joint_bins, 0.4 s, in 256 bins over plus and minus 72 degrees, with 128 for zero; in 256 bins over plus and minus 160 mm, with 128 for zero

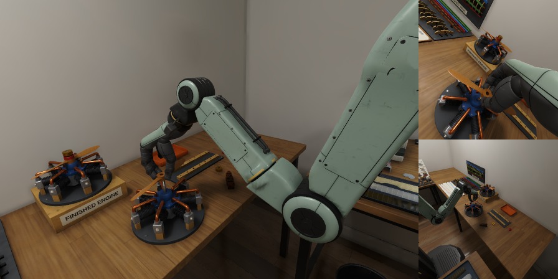R joints -3 10 121 7 -95 -9, 584 67 154, 0 0 -100, 97 24 0, 20, tips 19 37 148, 30 76 149, 8 76 149, -14 52 67. Torso joints 648. Base. Camera 109 380 475, 62 -69 -38, -76 -65 -5

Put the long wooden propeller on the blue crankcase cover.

130 126 129 134 129 120 11 127 128 128 128 128 128 128 127 128 128 128 128 128 128 128 128
